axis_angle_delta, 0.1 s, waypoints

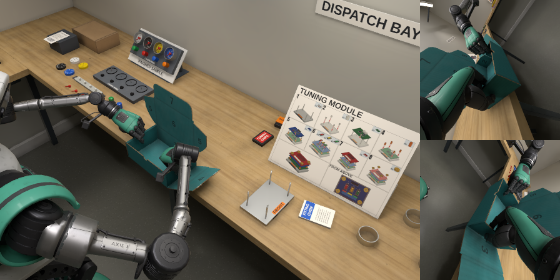R 505 -121 926, 26 -1 -97, 2 100 0, 0, tips 14 39 124, 16 56 126, 7 43 73, -10 40 65, -21 39 58. L 526 97 925, 36 -25 -90, 0 96 -27, 0, tips 14 -37 122, 16 -56 123, 7 -46 62, -10 -43 56, -22 -42 51. Base. Camera -51 -802 1886, 54 50 -68, 68 -74 0

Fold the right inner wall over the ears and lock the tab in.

right position: 0.2 0.0 -0.2; rotation: 0.58 -0.34 -0.73 0.6; gripper: 0.2; thumb: 0.0 -0.7 0.0; index: -0.1 0.5 0.0; middle: 0.0 0.0 -0.1; ring: 0.0 0.0 -0.1; little: 0.0 0.0 0.0
left position: -0.2 -0.1 -1.8; rotation: 0.67 0.65 -0.36 1.2; thumb: 0.3 -1.1 -0.4; index: 0.1 1.0 -0.4; middle: 0.0 0.1 0.0; ring: 0.0 0.1 0.1; little: 0.0 0.0 0.0
base: 0.0 -0.1 0.0
